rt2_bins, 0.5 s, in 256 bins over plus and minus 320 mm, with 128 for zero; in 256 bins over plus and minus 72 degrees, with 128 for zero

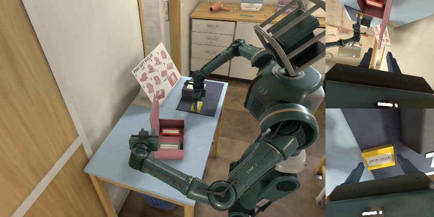R 387 -325 42, -1 -1 -100, -21 -98 1, 94. L 565 169 276, 10 -94 -33, 99 10 0, 40. Base. Camera 317 850 1019, 19 -74 -65, -98 -20 -6

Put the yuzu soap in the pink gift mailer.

0 128 128 123 129 128 128 97 128 128 128 128 128 128 163 128 128 128
